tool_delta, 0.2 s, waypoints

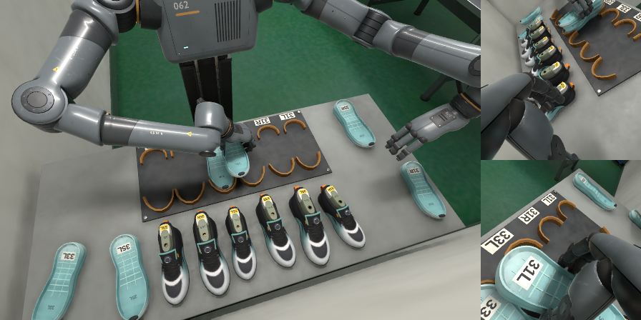R -13 695 450, -16 99 2, 93 15 33, 56, tips 17 6 124, 26 78 125, 6 78 124, -16 80 121. L 476 561 378, 13 99 4, 92 -14 36, 83, tips 17 3 123, 28 -97 125, 6 -96 124, -17 -97 121. Base. Camera 796, 1 87 49, 100 -1 0

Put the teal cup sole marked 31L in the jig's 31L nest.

R496554495499499502485t503543491i498473493m500487496r500494499 L500500500500500500501t500500500i500500500m500500500r500500500
